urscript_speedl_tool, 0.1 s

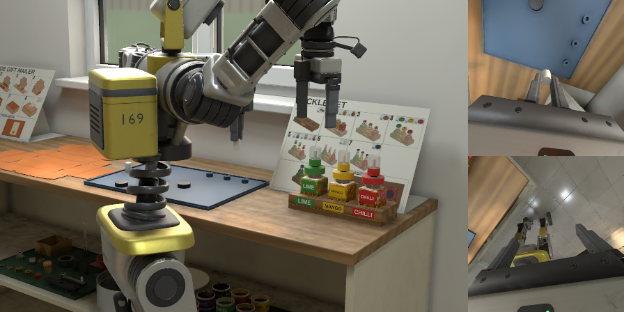R 166 247 1422, 0 100 0, 37 0 -93, 110. L 11 412 2033, 0 100 0, 47 0 89, 19. Base. Camera 1427, 0 23 97, 100 -1 0

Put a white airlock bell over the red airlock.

speedl(in_tool([0.000, 0.000, 0.000, 0.00, 0.00, 0.00]), a=5) # right
rq_move(0) # right
speedl(in_tool([-0.265, -0.038, -0.079, 0.00, 0.00, 0.00]), a=5) # left
rq_move(219) # left
set_base([0.000, 0.000, 0.00])
